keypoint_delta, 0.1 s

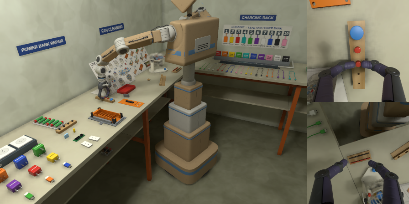R 272 540 2115, 0 100 0, -74 0 -67, 52, tips 0 -35 146, 0 34 147. L -411 721 1503, -1 100 0, -52 -1 -85, 12, tips 0 15 130, 0 -13 131. Base. Camera 1587, -2 46 89, 100 4 0

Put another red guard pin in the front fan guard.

R500500500t500500500i500500500 L499501500503500503498500496t500499500i500502499 B500500500
